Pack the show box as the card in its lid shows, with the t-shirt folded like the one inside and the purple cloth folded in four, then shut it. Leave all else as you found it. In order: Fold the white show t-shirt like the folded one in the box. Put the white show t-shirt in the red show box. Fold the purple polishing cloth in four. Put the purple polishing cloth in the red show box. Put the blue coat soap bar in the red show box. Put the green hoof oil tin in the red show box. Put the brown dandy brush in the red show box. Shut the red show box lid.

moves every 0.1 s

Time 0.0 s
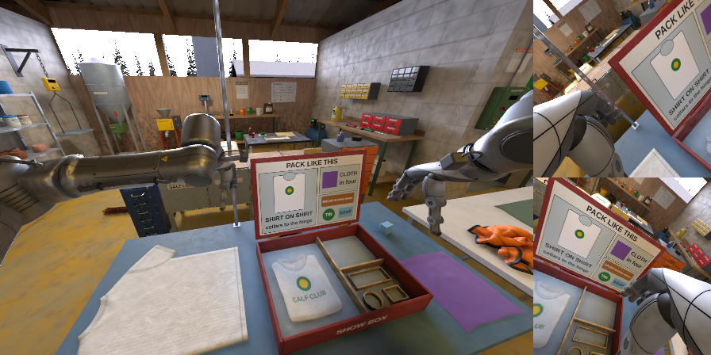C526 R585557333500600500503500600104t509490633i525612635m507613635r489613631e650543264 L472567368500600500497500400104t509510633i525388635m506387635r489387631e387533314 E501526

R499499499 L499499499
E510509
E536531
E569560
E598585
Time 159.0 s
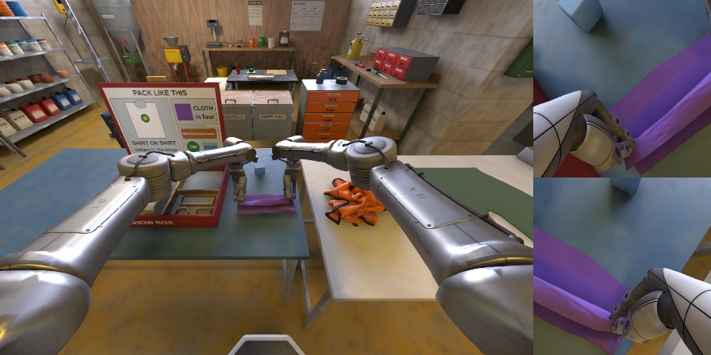C542 R526646385500565424500576565000t518545635i527556636m505555635r488552631e563559333 L473646381499564423500423436000t518454632i526448635m505449635r488449631e428567330 E500542

R501499495t505540478 L500499497t504469483
R501500492t505540478 L500499495t504469483
R501500490t505540478 L500499495t504469483
R502499491t505540478 L500499495t504469483
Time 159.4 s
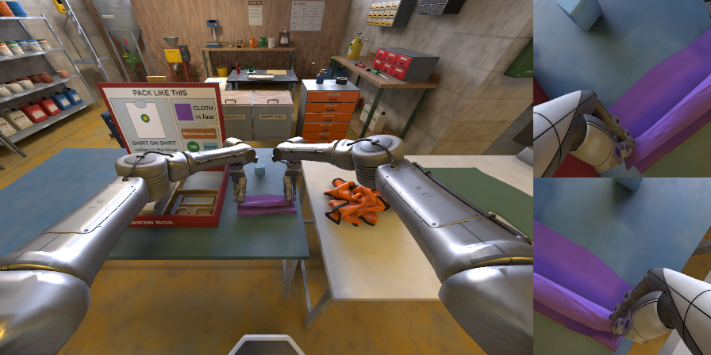C542 R526647382500565424500576565000t518545635i527556636m505555635r488552631e567558333 L473647380499564423500423436000t518454632i526448635m505449635r488449631e426567330 E500542

R501499491t505540478 L501500495t504469483
R501499492t505540478 L500500495t504469483
R501499495t505540478 Lt504469483
Rt505540478 Lt504469483
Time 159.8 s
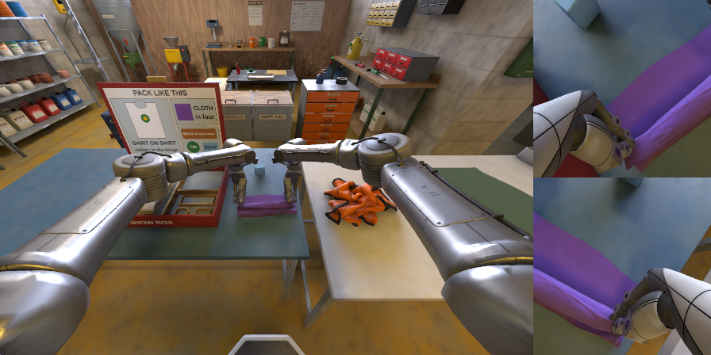C542 R526647380500565424500576565000t518545635i527557636m505555635r488552631e570556333 L473647379499564423500423436000t518454632i526448635m505449635r488449631e425567330 E500542

Rt505540478 Lt504469483
Rt505540478 Lt504469483
Rt505540478 Lt504469483
Rt505540478 Lt504469483
Rt505540478 L500498498t504469483
R501498498t505540478 L500497497t504469483
Rt505540478 Lt504469483
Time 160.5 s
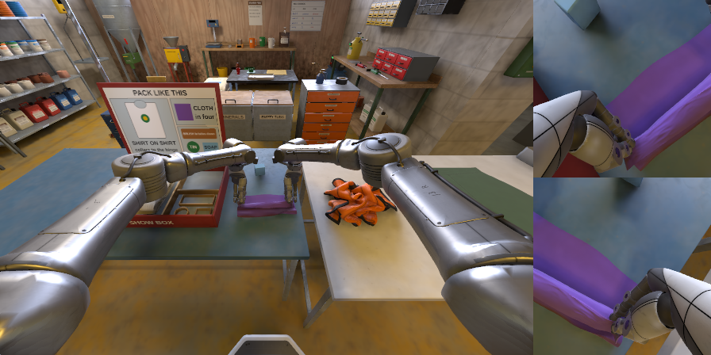C542 R526647380500565424500576565000t518545635i527557636m505555635r488552631e570556333 L473646379499564423500423436000t518454632i526448635m505449635r488449631e425567330 E500542

R500498498t505540478 Lt504469483
Rt505540478 Lt504469483
Rt505540478 Lt504469483
Rt505540478 Lt504469483
Rt504533483i494481491m500493496r500502500 Lt502475487i494515492m501507495r500497501
Rt501512494i497497498m501503499r500509500 Lt500493496i498502497m501495498r500490501
Rt498492499i499512500m501512500r500515500 Lt498511502i499488501m501489499r500483501
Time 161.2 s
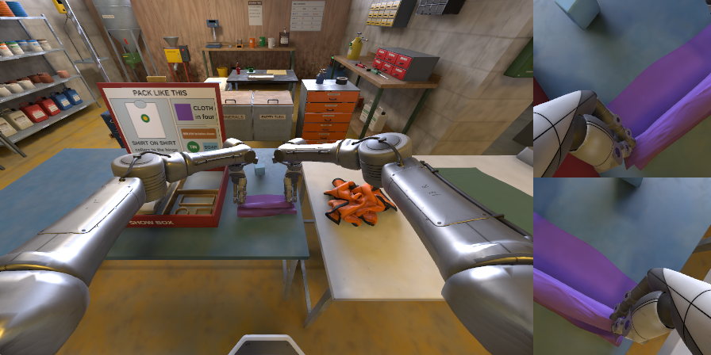C542 R526647380500565424500576565000t518546634i526558637m506556635r488554631e570556333 L473646379499564423500423436000t518452631i527447635m506447635r488445632e425567330 E500542

Rt498486500i499512499m501513501r500512500 Lt497516503i497489500m501487500r500489500
Rt497482501i499511498m501512501r500510500 Lt496520504i499485500m501484501r500491500
Rt498490500i499505499m500505500 Lt498510501i499490500m500491501
Rt500498500i500501500m500501500 Lt500502500i500495500
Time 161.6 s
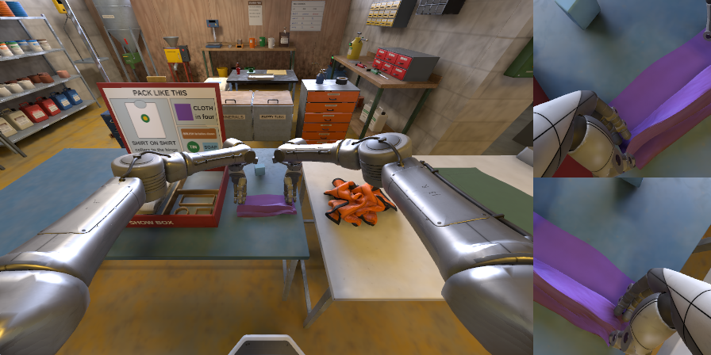C542 R526647380500565424500576565024t515530634i525571635m507570635r488569631e570556333 L473646379499564423500423436024t515470635i525431635m507430635r488431632e425567330 E500542

Ri500499501 Lm500501500
hold
Ri500499500 Lt500499500
R501499499502500500500 L500499499502500500500
R501498500505500500500e503494500 L500499500506500500500
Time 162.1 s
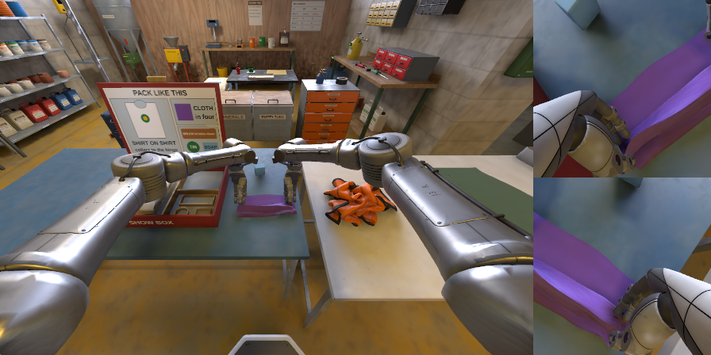C542 R526647380500565424500576565022t515532634i525569635m507570635r488570631e571556332 L473646379499565424500424435022t515469634i525430635m507430635r488430632e424567330 E500542

R501498500509500500500 L500498501510499500500e487495499
R499497501512500500500 L500498501512500500500
R500498501513500500500 L500498501513500500500
R500498502514500500500 L500499501513500499500
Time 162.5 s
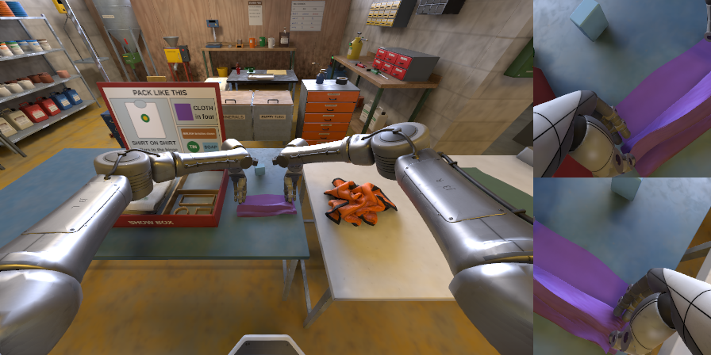C542 R526646382500576435501565576022t515532634i525569635m507570635r488570631e577549332 L473646381499576435500435424022t515468634i525430635m507430635r488430632e416564329 E500542

R500500502514500500500 L500499502514500499500
R501500502514500500500 L500500502514500500500
R500500502514500501500 L500501502513500500500
R500500502513500501500 L500501502513500500500
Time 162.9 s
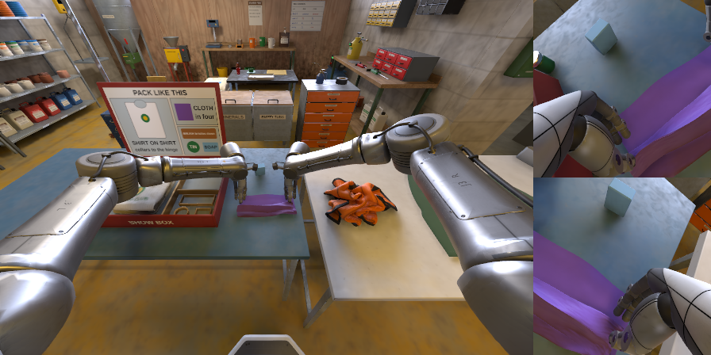C542 R526647384500588452500548588022t515532634i525569635m507570635r488570631e583545331 L473647383499588452500452412022t515468634i525430635m507430635r488430632e409564326 E500542

R501501502513500500500e506497499 L500501502513499500500
R501502502514500500500 L500501503514500500500
R500502503514500501500 L500501503514500499500e491505495
R500502503513500501500 L500502503514500499500
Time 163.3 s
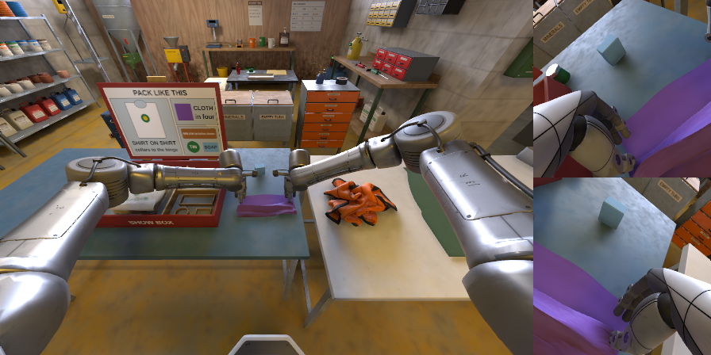C542 R527648387500595470500530595022t515532634i525569635m507570635r488570631e587544330 L473648385500595470500470405022t515468634i525430635m507430635r488430632e404565324 E500542

R500501504513500500500 L500501505513500500500
R501501506514500500500 L500502506513500500500
R500501508514500501500 L500502508514500500500
R500502510513500501500 L500501509514500500500
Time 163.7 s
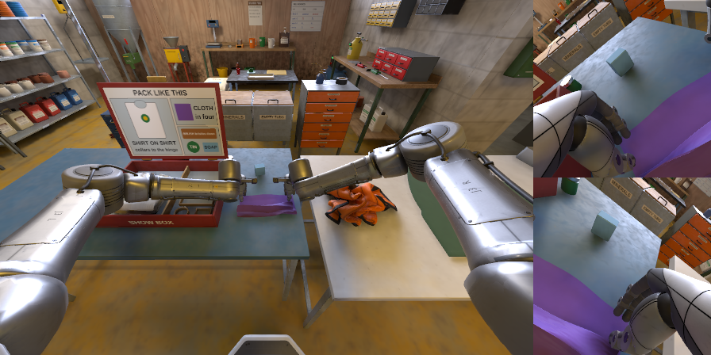C542 R526649390500599489500511599022t515532634i525569635m507570635r488570631e592549328 L473649389500599489500489401022t515468634i525430635m507430635r488430632e401570321 E500542

R500501514512500500500e501516498 L500500514512500500500
R500500520511500500500e496514500 L500500520510500500500
R500499522509500500500e492512502 L500500522508500500500
R501499520506500500500 L500499520506500500500
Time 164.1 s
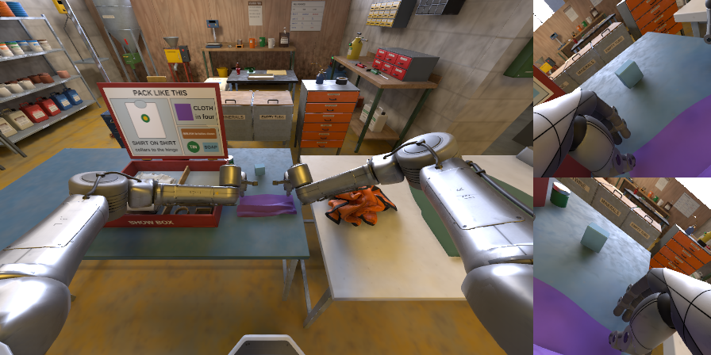C542 R526650399500600504500496600022t515532634i525569635m507570635r488570631e591554328 L473649397499600504500504400022t515468634i525430635m507430635r488430632e402574321 E500542

R501498513 L500498513504500499500
hold
hold
hold
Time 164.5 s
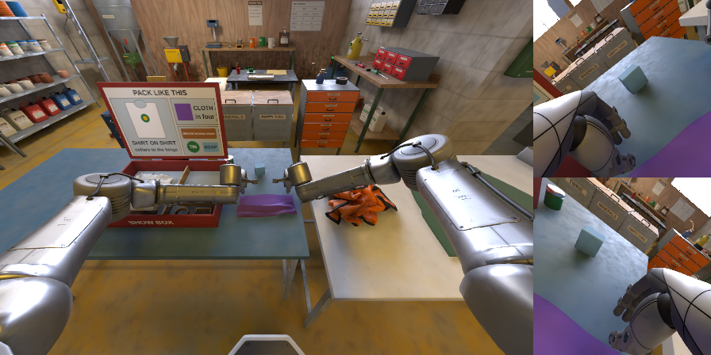C542 R527649402500600507500493600022t515532634i525569635m507570635r488570631e590555328 L473649401500600507500507400022t515468634i525430635m507430635r488430632e403575321 E500542

R500490497499500500500 L500490497499500500500
R500481494498500500500 L500481495497500500500e499484505
R500473490496500500500 L501474491496500500500
R501473486495501500500 L501473486495500501500
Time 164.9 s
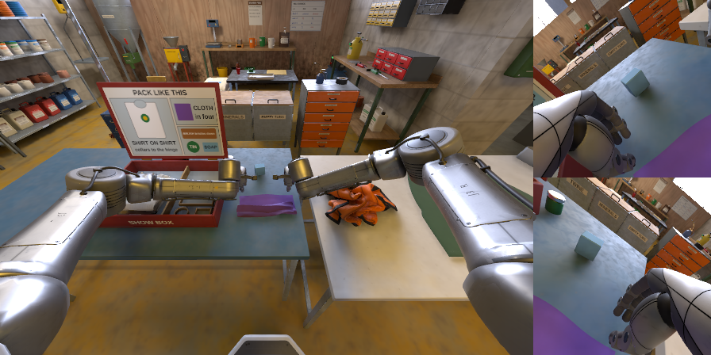C542 R526643400500600504500496600022t515532634i525569635m507570635r488570631e592550328 L473643399500600504500504400022t515468634i525430635m507430635r488430632e401569322 E500542

R500477482496500500500 L500477482496500500500
R500484479497500500500e506484498 L500483480497500500500
R500488475498500500500e507487497 L499488476
R500490471498500500500e509489496 L500490472498500500500
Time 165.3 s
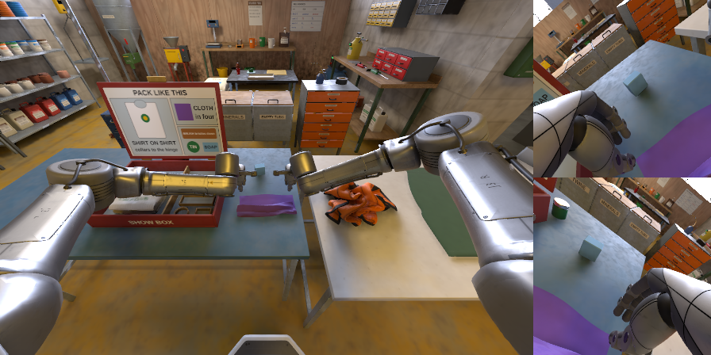C542 R526636393499600500500500600022t515532634i525569635m507570635r488570631e596542327 L473636392500600500500500400022t515468634i525430635m507430635r488430632e397564321 E500542

R500492466498500500500e509492496 L500492468498500500500e489493495
R500494465e509493496 L501493466498500500500
R500496468498500500500e506496497 L501496470
R501499476 L500500476498500500500
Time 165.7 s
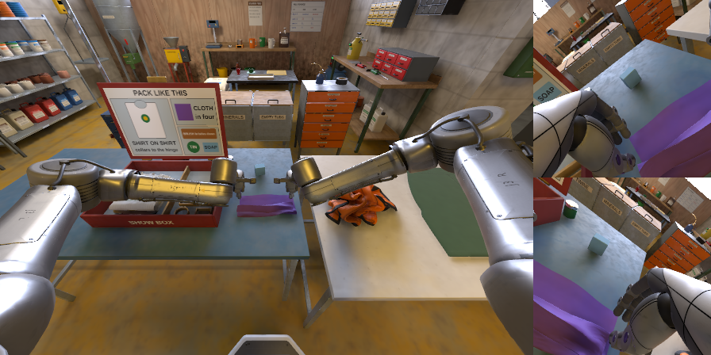C542 R526633380499600498500502600022t515532634i525569635m507570635r488570631e600539325 L473633379500600498500498400022t515468634i525430635m507430635r488430632e392563319 E500542

R500499487 L500499488
R500500495
L500499499
hold
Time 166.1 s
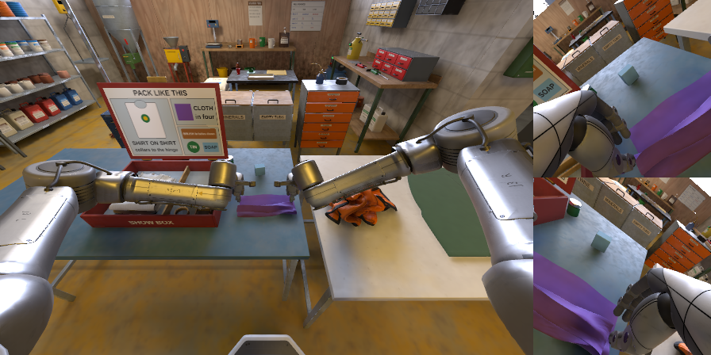C542 R526633375499600497500503600022t515532634i525569635m507570635r488570631e601539324 L473633375500600497500497400022t515468634i525430635m507430635r488430632e391563318 E500542

R499500499t500501500i500498500m500498500r500498500 Lt500498500m500501500r500503500
R497502497500499500500t501504500i500495500m500495500r500495500 L501502497500501500500t501495500i500504500m500505500r500506500
R494506496500498500500i500495500m500495500 L502506495500502500500r500506500
R491510494501497500500t501504500i500495500m500495500r500495500 L502510493501503500500t501495500i500504500m500505500r500506499
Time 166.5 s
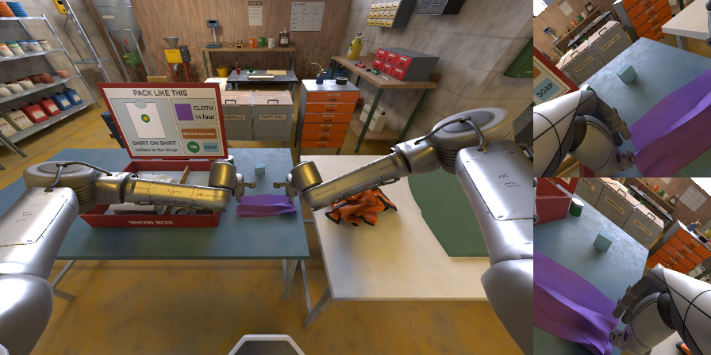C542 R525635374499600496499504600014t516535634i525565636m507566635r488566631e600540325 L473635374500600496499496400015t516464634i525433635m507434635r488435632e391564318 E500542

R488512494501497500500t501504500i500495500m500495500r500495500 L502512492501503500500t501496500i500504500m500505500
R488513493501497501500m500496500 L502514491500503499500t501496500i500504500r500502500
R488513493501496501500t501504500 L503513491500504499500i500504500
R488513492501496501500t500506498i499496498m500498499 L503513491501504499500t500497499i500501500
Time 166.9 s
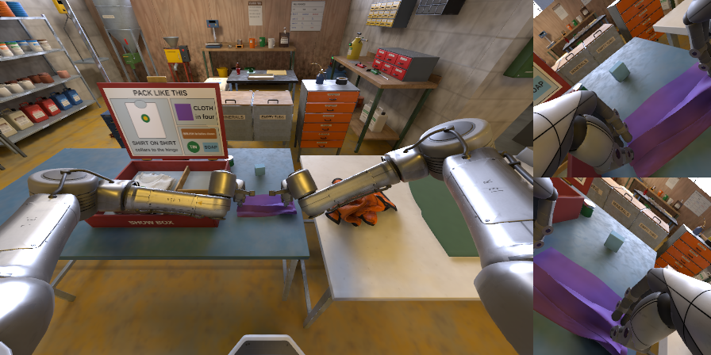C542 R520640372499600498494502600005t517539634i525560636m507561635r488561631e598546326 L474640371501600497494497400005t517460634i525438635m506439635r488439631e390568316 E500542

R488512493500497501500t500500501i500499500m500499500 L503513492501503500500t501490496i499505498m500503498
R490510494500497501500t500501500i500499500m500499500 L502510493501503500500t500501500i500499500m499500500
R493508496t500507498i500496499m500498499e492506503 L501508495t500496499i500503499m500501499
R497510497t500501500i500501500m500501500 L500510497500501499500t500491497i499506498m500503499
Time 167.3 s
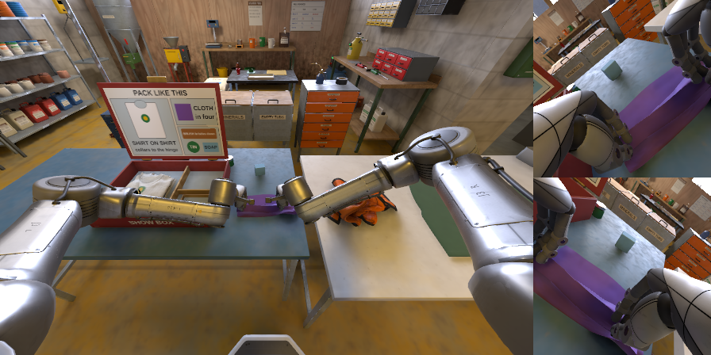C542 R516645370498600498490502600002t517541634i525559635m507560635r488561631e595550327 L475645369501600498490498401000t518456633i525439634m506440634r488439632e390572315 E500542

R499513498t500498501 L500513498t502481492i498511496m500505498e503506500
R500514499 L500513499t501486494i499508497
R500511499 L501511499t500495498i499504499m500501500
R500507499 L501508499t499498500i499503499m500499501r500505500
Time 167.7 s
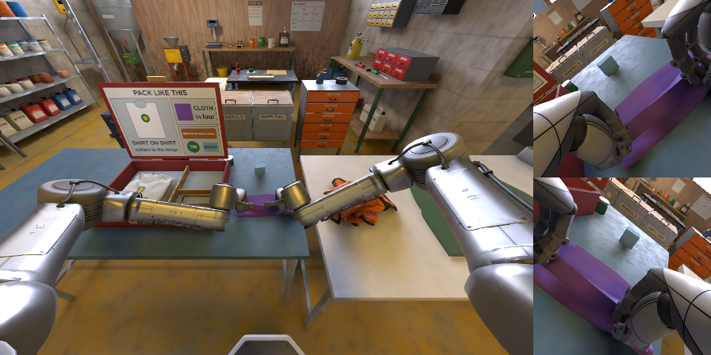C542 R516650370498600498490502599003t517541634i525560635m507561635r488561631e594554327 L475650368502600498489498401000t519451631i525441634m506444633r488439632e391574314 E500542

R501505499 L501506499t498508503i500499501m500496502r500500499
R501504499 L500503499r500499500
R500503499 L500502499
hold
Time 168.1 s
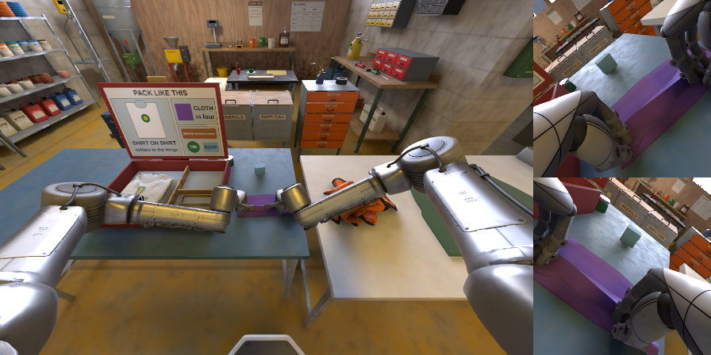C542 R516652370498600498490502599003t517541635i525560635m507560634r488561631e594556327 L475652369502600498489498401002t517458634i525440635m506441635r488439631e391576314 E500542

hold
Lm501498501
R501501499m500501502 Li500499500
Rt500498500i501503501m500503502r500502500 Lt500502500i501497501m501496501r500498500
R501501500t499494500i501507501m500508502r500505500 L500500500t499506500i501492501m500491501r500495500
R501501501t499492499i501512500m500513501r500508500 L500500501t499508500i500488500m500486501r500492500
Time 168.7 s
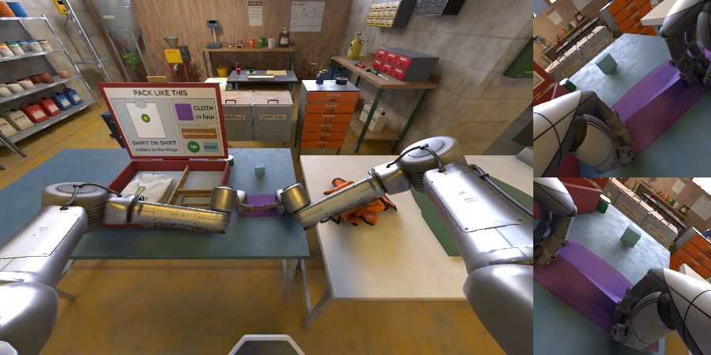C542 R516652370498600498490502599006t517538635i525561635m506560635r488563631e594556327 L475652369502600498489498401006t517461634i525439635m507438635r488437632e391576314 E500542

R500501502t498490500i500516500m500518501r500510500 L500501502t498510500i500484500m500483501r500490500
R500501502t498490500i500519500m499520501r500511500 L500501503t498511500i499482499m500482500r500490500
R500501502t498489500i499519499m499521500r500511500 L500500503t498511500i499481499m499481500r500489500
R500501502t498489499i499519498m499520499r500511500 L500500502t498511500i499482499m499481500r500489500
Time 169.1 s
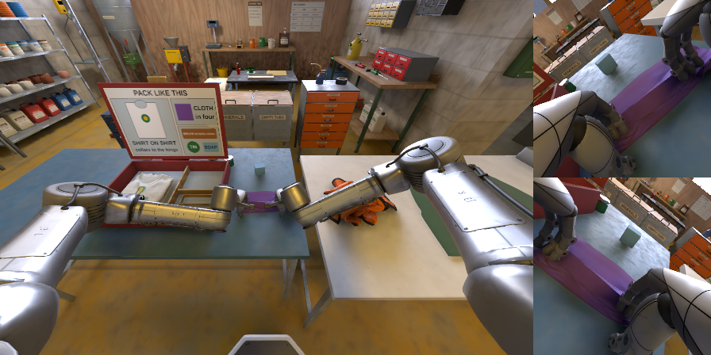C542 R515652372498600498490502599038t515526634i525581635m506580634r488576631e594556327 L475652370502600498489498401040t515474634i524418634m507418634r488424632e391576315 E500542

R500501502t498489500i499517498m500520499r500511500 L501500502t498511500i500484499m499482500r500489500
R500501502t498489500i500515498m500518499r500511500 L501500502t498511500i500486499m500484499r500489500
R500500502t498490500i501504501m500515499r500510500 L500500502t498510500i500488499m500487499r500491500
R500500502i501496502m500510500r500508500 L500500502i501502501
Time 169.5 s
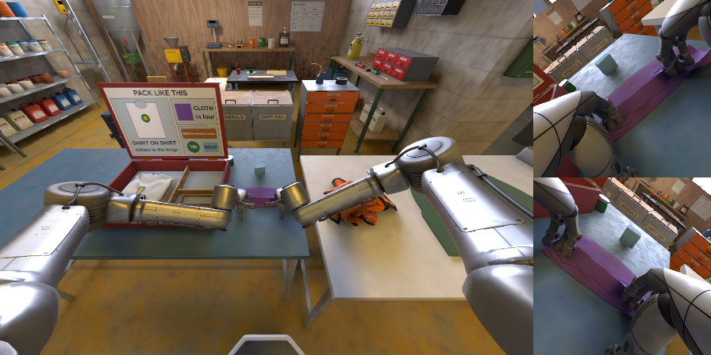C542 R515652373498600498490502600072t512512634i524600633m506601633r488591631e593556327 L475652371502600498489498401073t512487635i524399633m506399633r488410632e392576315 E500542

R500500502i501492503m501504502r500505500 L500500502i501508502m500498500
R500500501t500499500m501499502 L501499502t500501499i501509502m501502501
R500500501i500494501m501496502r500499500 L501499502i500505501m501504502
R500501501i500495500m501494501r500498500 L500500502m501506502
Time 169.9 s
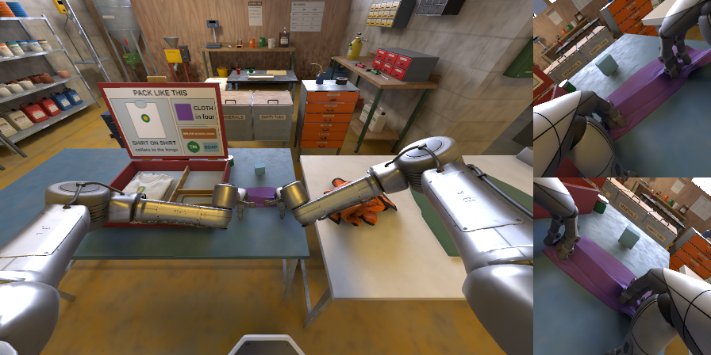C542 R515652374498600499490501600073t512509634i525594636m506603634r488595631e593556328 L475652372502600498489498401072t512490634i525407635m506399634r488408632e392576315 E500542

R500501501i500495500m500493501 L500500502m500506502
R500501501m500493501r500498500 L501500502m500506501
R500501501m500493501 L501501501m500506501
R500501501m500493501 L501501501m500506500
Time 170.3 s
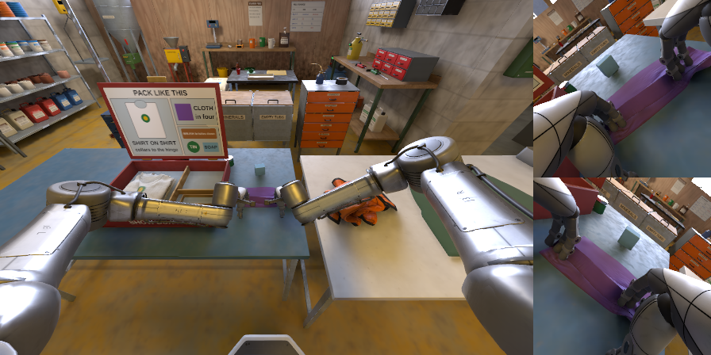C542 R515652375498600499490501600068t512509634i525589636m506597635r488593631e593556328 L476652373502600499489499401068t512490634i525408635m506404635r488408632e393575315 E500542

R500502501i500501500m500493501 L500501501
R500502501i500502500m500494501 L500501501m500504500
R500502501i500503500m500495500 L500501501m500503501
R500502501 L501501501
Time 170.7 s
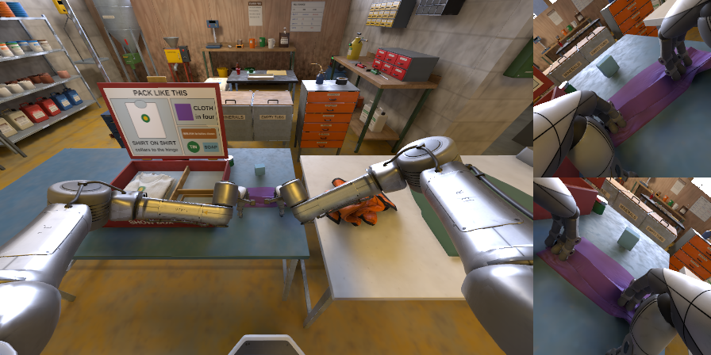C542 R515652376498600499490501600066t512509634i525591636m506592636r488593631e592556328 L476652374502600499489499401066t512490634i525408635m507409635r488408632e393575316 E500542

R500502501 L501501501
R500501501e495499502 L500501501
R500501501m501499501e495499502 L500501502m500499500
R500501502e495499502 L500501502m500498500
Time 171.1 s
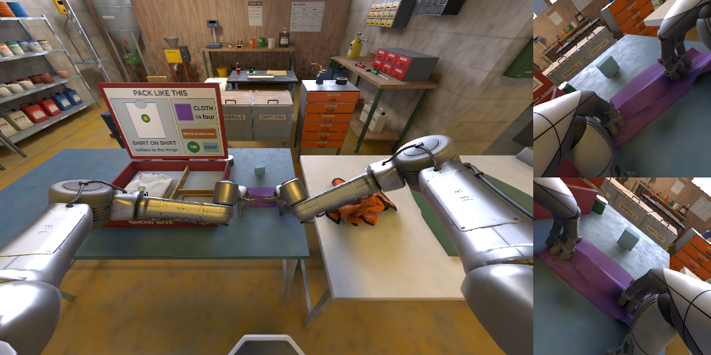C542 R515652377498600499490501600065t512509634i525591636m506589635r488593631e592556328 L476652375502600498489499401065t512490634i525408635m506412636r488408632e394575316 E500542

R500501502m501501501 L500501502m500496500
R500502501i500501500m500503501 L500501501
Rm500505501 Lm500495501
hold
Rm500506501 Lm500496501
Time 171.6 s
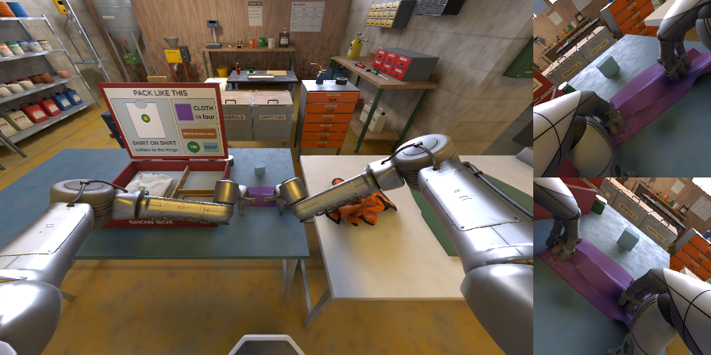C542 R515652378498600499490501600064t512509634i525592636m507588635r488593631e591555329 L476652376502600498489499401066t512490634i525408635m506409635r488408632e394575316 E500542

Ri500501500m500507501
Lm500496500
Rm500507501
hold
Rm500506501
hold
Lm501499501
R501500499m500505501 L500499499
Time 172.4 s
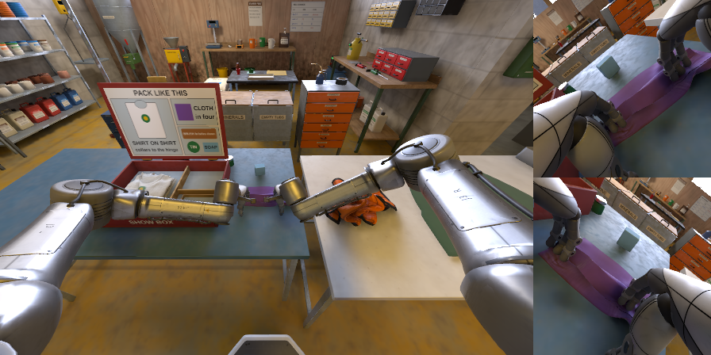C542 R515652378498600499490501600067t512509634i525593636m507592635r488593631e591555329 L476652376502600498489499401067t512490634i525408635m506407635r488408632e394575316 E500542

R501495499 L500494499
R501490499i500499500 L500489499
R500488499m500501500 L500488499m500501500
R500489499m500497500 L501490499
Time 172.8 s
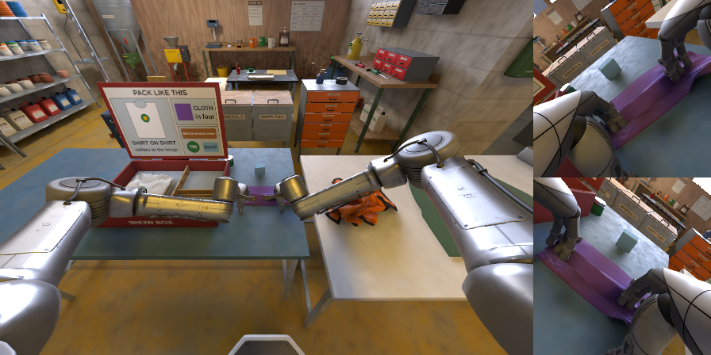C542 R515649377498600498490502599069t512509634i525592636m507597636r488593631e592553328 L476649376502600498489498401068t512490634i525408635m507406636r488408632e393573316 E500542

Rm500496499 L501494499m499502499
Rm500496499 L500497499
Le502497502
R500499499m500499500
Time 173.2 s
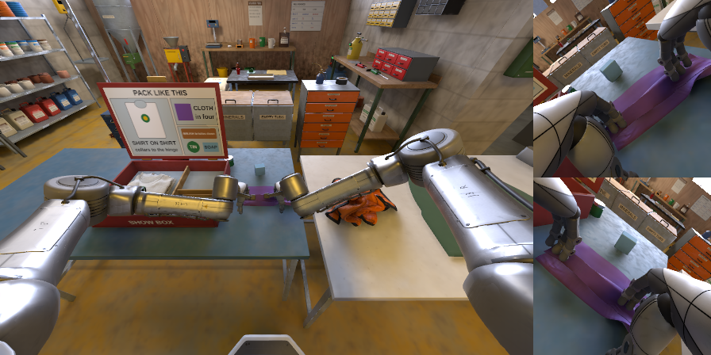C542 R515648378498600498490502599067t512509634i525592636m507592635r488593631e592552328 L476648376502600498489498401066t512490634i525408635m506408635r488408632e393572317 E500542

hold
Rt500502500i500498500m500498500r500498500 Lt501496500i500503500m500502500r500502500
Rt501504500i500495500m500495500r500495500 Lt501494500i500505500m500505500r500505500
Rt501505500m500495500r500495500 Li500505500
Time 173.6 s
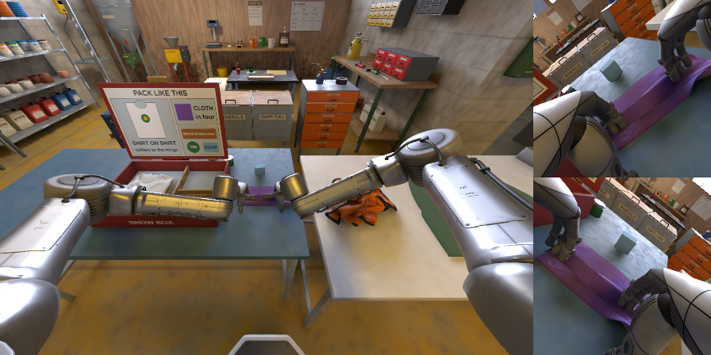C542 R515648378498600498490502599063t512511634i525590636m507590635r488590631e592552328 L476648376502600498489498401061t512487634i525411635m506410635r488410632e393572317 E500542

Rt501504500i500495500m500495500r500495500 Lt501495500i500505500m500505500r500505500
Rt501504500i500495500m500495500r500495500 Li500505500m500505500r500505500
Rt501504500i500495500m500495500r500495500 Lt501496500i500505500m500505500r500505500
Rt501504500i500495500m500495500r500495500 Li500505500m500505500r500506500
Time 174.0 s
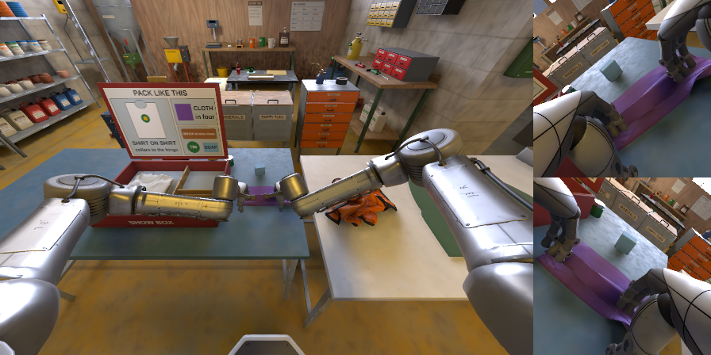C542 R515648378498600498490502599051t513516634i525584636m507583635r489584631e592552328 L476648376502600498489498401049t513482634i525417635m506417635r488417632e393572317 E500542

Rt501504500i500495500m500495500r500495500 Lt500497500i500505500m500504500r500506500
Rt501504500i500495500m500495500r500495500 Lt500497500i500505500m500504500r500506500
Rt501504500i500495500m500495500r500495500 Lt500497500i500505500m500504500r500506500
Rt501504500i500495500m500495500r500495500 Lt500497500i500505500m500504500r500506500
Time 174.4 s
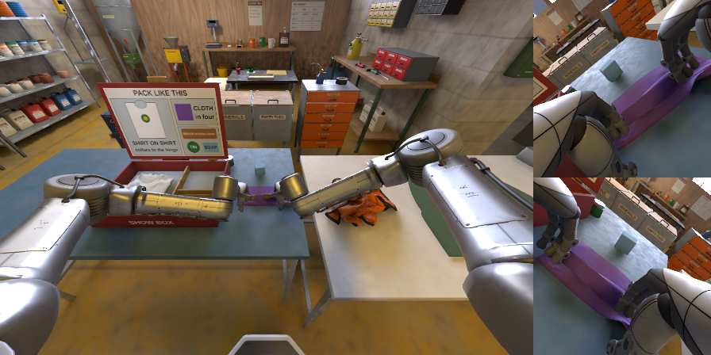C542 R515648378498600498490502599040t514521634i525577636m506577635r489577631e592552328 L476648376502600498489498401040t514479634i525423635m506422635r488424632e393572317 E500542

Rt501504500i500495500m500495500r500495500 Lt500497500i500505500m500504500r500506500
Rt501504500i500495500m500495500r500495500 Lt501497500i500505500m500504500r500506500
Rt501504500i500494500m500495500r500495500 Lt500497500i500505500m500504500r500506500
Rt501504500i500494500m500495500r500495500 Lt501497500i500505500m500504500r500506500
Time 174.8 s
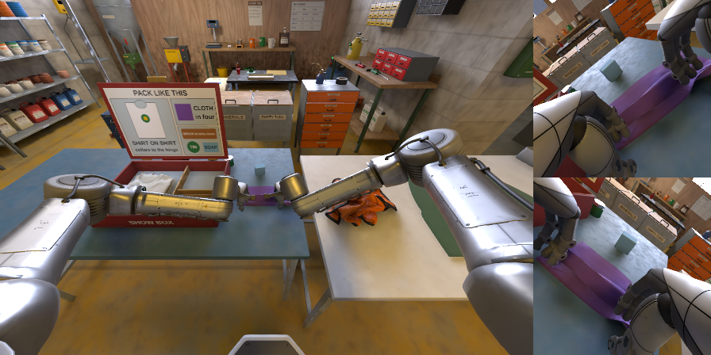C542 R515648378498600498490502599028t515526634i525571636m506571635r489571631e592552328 L476648376502600498489498401031t514475634i525430635m506427635r488432632e393572317 E500542

Rt501504500i500494500m500495500r500495500 Lt500497500i500505500m500504500r500506500
Rt501504500i500494500m500495500r500495500 Lt501496500i500505500m500504500r500505500
Rt501504500i500494500m500495500r500495500 Li500505500m500504500
Rt501504500m500495500r500495500 Lt501496501i500505500m500504500
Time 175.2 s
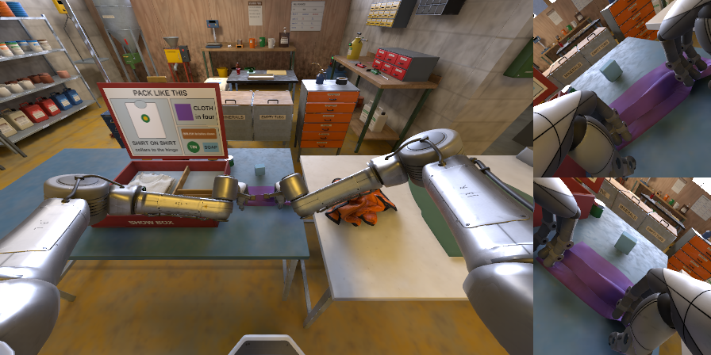C542 R515648378498600498490502599017t515531634i525563636m506564635r489565631e592552328 L476648376502600498489498401021t515471634i525436636m506432635r488438632e393572317 E500542

Rt501504500m500496500 Lt501496501i500504500m500504500
Rt501504500r500498500 Lt501496500m500504500
Rt501504500 Lt501494500m500504500
Rt501504500 Lt501494500m500504500
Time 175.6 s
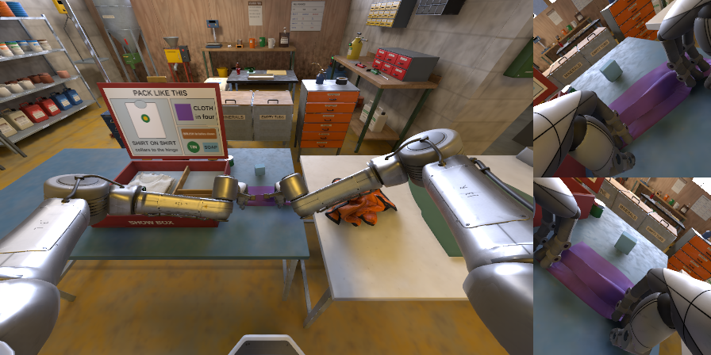C542 R515648378498600498490502599009t516536634i525561636m506560635r489561631e592552328 L476648376502600498489498401012t516466634i525440636m506437635r488439632e393572317 E500542

Rt501504501 Lt501495500
Rt500501500i500499500 Lt500499500m501500500
Rt500506498i499496498m500498499 Lt501493498i499504498m500502499
Rt500502500i500499500m501500500 Lt500498500i500500499m500500501
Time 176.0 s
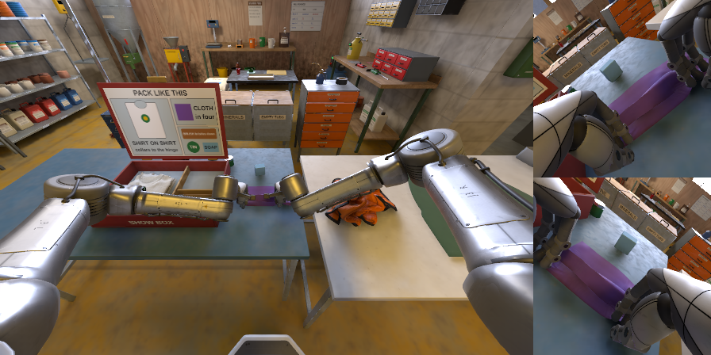C542 R515648378498600498490502599004t517540634i525559635m506560635r489561631e592552328 L476648376502600498489498401005t517461634i525441635m507440635r488439632e393572317 E500542

Ri500501500m500501500 Lt500496499i500501500m500501500
Lt500492497i500504499m500502499
R500498499 L500498499t501486495i499508498m500504498
R501497499501500500500 L500496499t499503502i500497501m500499501
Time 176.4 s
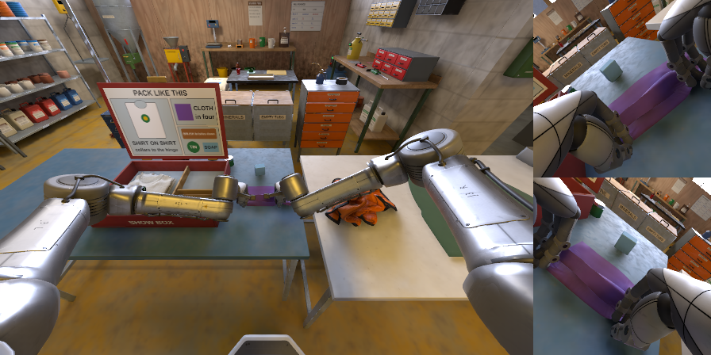C542 R515648378498600498490502599004t517541635i525560635m506561635r489561631e592552328 L476648376502600498489498401000t518454632i525443634m506442634r488439632e393572317 E500542

R501496499502500500500 L501496499502500500500
R500496499502500500500m500499500 L501496500503500500500t499505502m500497501
R500497500503500500500 L500497500503500500500m500499500
R500497501503500500500 L500497501503500500500
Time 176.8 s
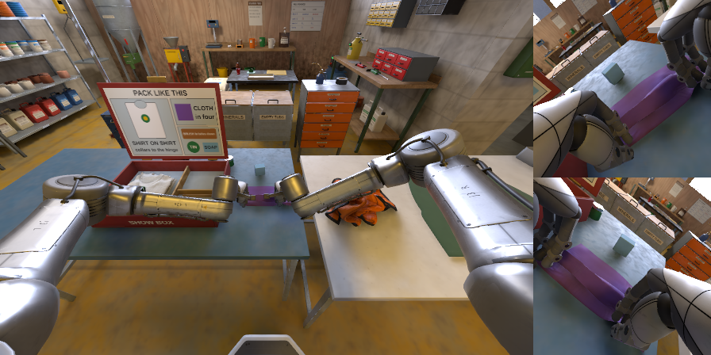C542 R515647378498600500490500600003t517541635i525560635m506560635r489561631e593552328 L476647376502600501489501401003t517459635i525440636m506440635r488439632e393572316 E500542

R500497501503500501500 L500498501503500500500
R500497502503500501500 L500497502503500500500
R501498503503500500500 L500497503503500500500
R501498503503500500500 L500497503503500499500
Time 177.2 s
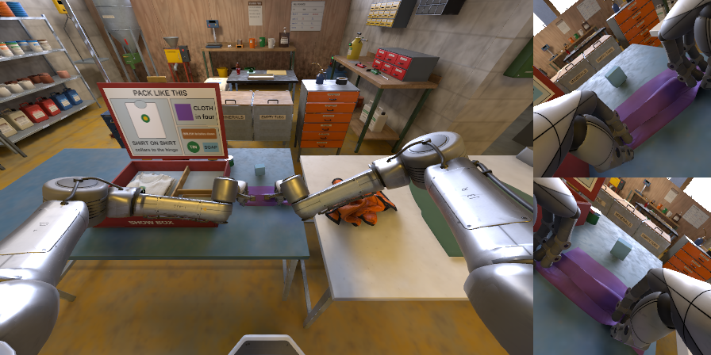C542 R515646379498600505490495599003t517541635i525560635m506560635r489561631e593553327 L476646378502600505489505401003t517459635i525439636m506440635r488439632e392573316 E500542

R500498503503500500500 L500498503503500499500
R500498504503500500500 L500498504503500500500
R500498505503500501500 L501498504503500500500
R501498505503500501500 L500498505503500500500
